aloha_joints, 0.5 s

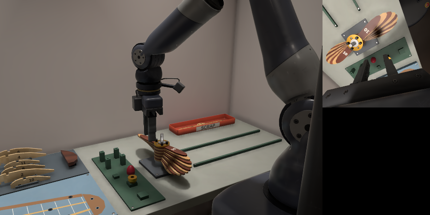R joints -23 33 96 0 51 -53, 444 166 140, 0 -1 -100, -97 22 0, 38. Torso joints 519. Base. Camera -277 539 476, 83 -47 -30, -50 -87 0
[-0.409, 0.574, 1.668, -0.008, 0.898, -0.932, 0.34, 0.519, 0.000, 0.000, 0.000]

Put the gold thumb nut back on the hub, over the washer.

[-0.550, 0.675, 1.651, -0.007, 0.813, -1.135, 0.34, 0.519, 0.000, 0.000, 0.000]
